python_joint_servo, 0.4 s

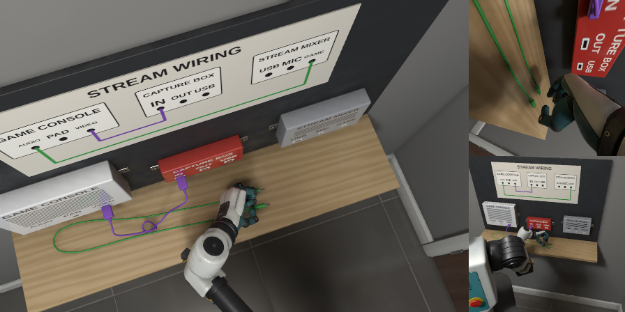R joints 28 10 57 -48 -73 24, 500 -479 903, -42 -60 -68, 82 -57 0, 10, tips 17 29 106, 17 65 108, 6 44 74, -10 40 67, -22 39 59. Torso joints 434. Base. Camera 394 -281 2037, 19 -22 -96, -76 -65 0
arm.servo_j([0.492, 0.180, 0.986, -0.836, -1.277, 0.422])
arm.gripper.move(0.010)
arm.move_thumb(0.017, 0.029, 0.106)
arm.move_index(0.017, 0.065, 0.108)
arm.move_middle(0.006, 0.044, 0.074)
arm.move_ring(-0.010, 0.040, 0.067)
arm.move_little(-0.022, 0.039, 0.059)
torso.move(0.434)
base.move(0.000, 0.000, 0.000)

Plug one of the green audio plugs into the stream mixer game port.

arm.servo_j([0.471, 0.190, 0.982, -0.830, -1.257, 0.441])
